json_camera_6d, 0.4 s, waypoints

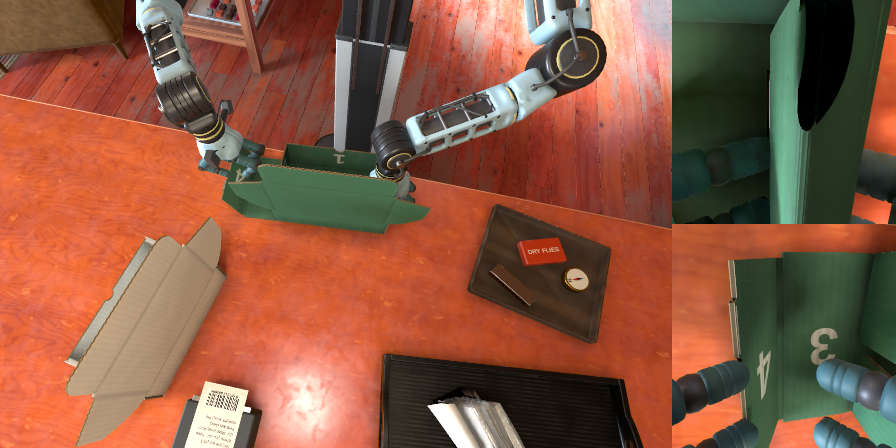R -209 -118 783, 18 40 90, 98 4 -21, 32, tips 18 -24 108, 19 24 109, -19 24 109, -19 -22 108. L 120 -51 835, 8 40 91, 99 7 -12, 3, tips 19 8 107, 19 -12 106, -19 -12 106, -19 7 106. Base. Camera 744, 2 -39 -92
{"right": {"position": [-0.209, -0.118, 0.783], "rotation": [0.120, -0.914, 0.388, 0.977, 0.039, -0.211], "gripper": 0.032, "thumb": [0.018, -0.024, 0.108], "index": [0.019, 0.024, 0.109], "middle": [-0.019, 0.024, 0.109], "ring": [-0.019, -0.022, 0.108]}, "left": {"position": [0.120, -0.051, 0.835], "rotation": [0.111, -0.914, 0.390, 0.990, 0.069, -0.120], "gripper": 0.003, "thumb": [0.019, 0.008, 0.107], "index": [0.019, -0.012, 0.106], "middle": [-0.019, -0.012, 0.106], "ring": [-0.019, 0.007, 0.106]}, "base": [0.000, 0.000, 0.000]}

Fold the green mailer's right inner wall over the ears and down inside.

{"right": {"position": [-0.241, -0.119, 0.788], "rotation": [0.127, -0.914, 0.385, 0.952, 0.002, -0.307], "gripper": 0.033, "thumb": [0.019, -0.025, 0.111], "index": [0.019, 0.025, 0.110], "middle": [-0.019, 0.025, 0.110], "ring": [-0.019, -0.027, 0.110]}, "left": {"position": [0.121, -0.048, 0.848], "rotation": [0.113, -0.915, 0.386, 0.990, 0.069, -0.125], "gripper": 0.000, "thumb": [0.019, 0.001, 0.102], "index": [0.019, -0.001, 0.098], "middle": [-0.019, -0.002, 0.098], "ring": [-0.019, -0.003, 0.098]}, "base": [0.000, 0.000, 0.000]}
